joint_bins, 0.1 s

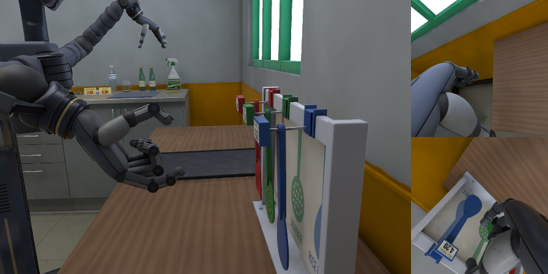R joints 96 139 -90 91 -63 40 -44, 206 -802 260, 92 -37 12, 7 -14 -99, 39, tips 15 11 115, 15 85 120, 6 43 74, -10 40 66, -21 39 59. L joints 120 57 -77 94 87 -97 37, 527 308 437, 0 0 -100, -100 0 0, 96, tips 15 12 123, 21 -106 124, 4 -106 125, -13 -107 122, -28 -104 102. Torso joints 646. Base. Camera 59 -1209 377, 42 87 -24, 90 -44 -3

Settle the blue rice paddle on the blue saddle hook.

139 130 123 127 125 126 104 65 128 131 128 128 125 127 128 128 128 128 128 128 128 128 128 128 128 128 128 128 128 128 255 128 128 128 128 128 128 128 128 128 128 128 128 128 128 128 128 128 128 128
